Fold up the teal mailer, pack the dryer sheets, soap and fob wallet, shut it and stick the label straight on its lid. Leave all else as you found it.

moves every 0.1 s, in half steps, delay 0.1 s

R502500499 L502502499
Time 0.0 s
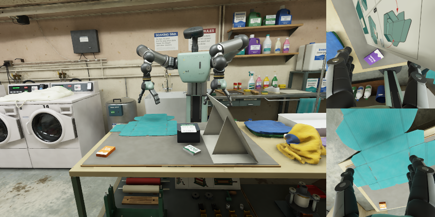C514 R469561541500600500594500465126t500425645i523574647m500574647r477574647e454468610 L579559493500600500406500534126t500576645i523426647m500426647r477426647e628468543

R497498499 L499498498
R495488498e505480497 L496486497e514484501
R496474497e504464495 L496472497e513468499
R496460497e504452495 L496460497e514456501
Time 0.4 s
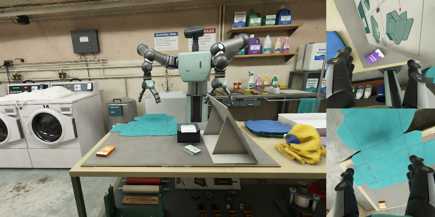C514 R470559541500600500594500465126t500425645i523574647m500574647r477574647e454467610 L581556493500600500406500534126t500576645i523426647m500426647r477426647e629466543

R496452497e505448497 L495452498e517452502
R495452498e506446499 L494450497e518450504
R495460498e506450499 L494456497e520454503
R495466498e505456497 L495464498e522460502
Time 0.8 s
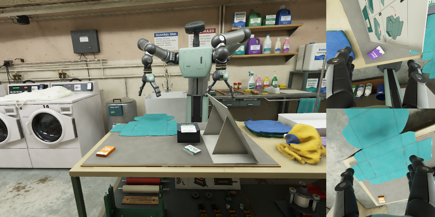C514 R471547541500600500594500465126t500425645i523574647m500574647r477574647e455457610 L582545493500600500406500534126t500576645i523426647m500426647r477426647e629456543

R496468497e505458497 L496468497e523462501
R498468497e505456497 L498466497e523460501
R498466497e505454497 L498464497e523458501
R497466499e505454497 L498464497e523458501
